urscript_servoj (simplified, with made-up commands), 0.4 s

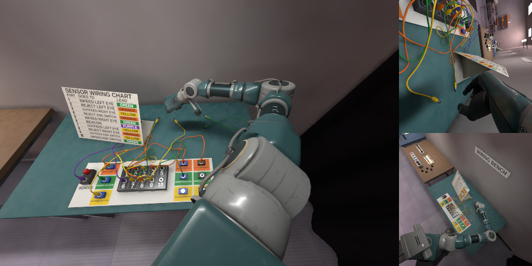R joints 20 75 -35 94 89 -34 -71, 545 -406 155, 46 -30 -84, 46 88 -7, 12, tips 15 28 124, 15 66 126, 6 44 75, -10 40 66, -21 39 59. Torso joints 855. Base. Head -53 55. Camera 96 -64 706, 35 -45 -82, -80 -61 0
servoj([0.3505, 1.3121, -0.6040, 1.6453, 1.5559, -0.5950, -1.2342])
rq_move(224)
set_thumb([0.015, 0.028, 0.124])
set_index([0.015, 0.066, 0.126])
set_middle([0.006, 0.044, 0.075])
set_ring([-0.010, 0.040, 0.066])
set_little([-0.021, 0.039, 0.059])
set_torso([0.855])
set_base([0.000, 0.000, 0.0000])
set_head([-0.9192, 0.9570])

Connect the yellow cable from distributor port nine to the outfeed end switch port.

servoj([0.2556, 1.2540, -0.5405, 1.5434, 1.7635, -0.4936, -1.6262])
rq_move(223)
set_index([0.015, 0.065, 0.126])
set_middle([0.006, 0.044, 0.074])
set_little([-0.022, 0.039, 0.059])
set_head([-0.9190, 0.9545])
